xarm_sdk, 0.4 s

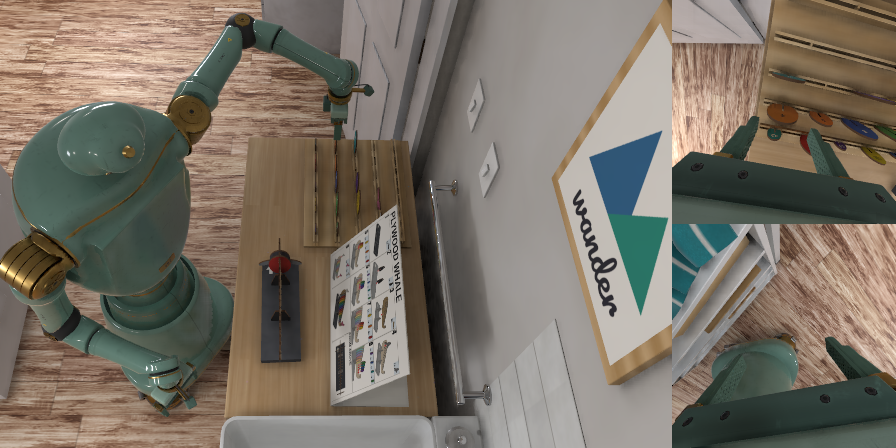R 320 -221 610, 0 0 -100, 0 -100 0, 110. L 311 608 928, 0 -1 -100, 53 -85 0, 68. Base. Camera 842 -410 2200, -24 48 -85, 85 52 5
right.set_servo_cartesian([319.9, -220.6, 609.7, 179.9, 0.0, 0.0])
right.set_gripper_position(850)
left.set_servo_cartesian([310.8, 607.6, 928.1, 179.8, 0.2, 31.9])
left.set_gripper_position(524)
base.move(0.0, 0.0, 0.0)

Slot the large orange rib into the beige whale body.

right.set_servo_cartesian([320.2, -220.9, 609.6, 179.9, 0.0, 0.0])
left.set_servo_cartesian([311.2, 609.4, 919.4, 180.0, 0.1, 32.1])
base.move(0.1, 0.2, 0.0)
